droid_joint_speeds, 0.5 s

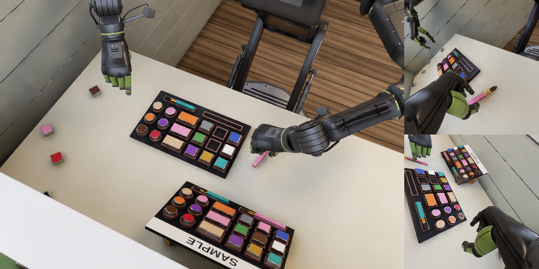R joints 82 69 -83 108 84 -53 4, 492 -270 123, 0 0 -100, 82 57 0, 26, tips 15 18 124, 15 75 125, 6 44 74, -10 40 66, -22 39 59. L joints 78 45 -91 87 117 -63 -70, 461 148 29, 0 1 -100, 21 98 1, 11, tips 15 -28 124, 15 -65 125, 6 -43 74, -10 -40 66, -21 -39 60. Torso joints 376. Base. Camera 1008 226 965, -47 -24 -85, -45 89 0

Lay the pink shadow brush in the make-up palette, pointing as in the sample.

[0.00, 0.00, 0.00, 0.00, 0.00, 0.00, 0.00, 0.73, 0.000, 0.000, 0.000, 0.000, 0.000, 0.000, 0.000, 0.000, 0.000, 0.000, 0.000, 0.000, 0.000, 0.000, 0.000, -0.06, -0.02, 0.00, -0.04, -0.02, 0.03, -0.04, 1.00, -0.002, -0.018, 0.000, 0.001, 0.017, 0.000, 0.000, 0.000, 0.000, 0.000, 0.000, 0.000, 0.000, 0.000, 0.000, 0.000, 0.000, 0.000, 0.000]
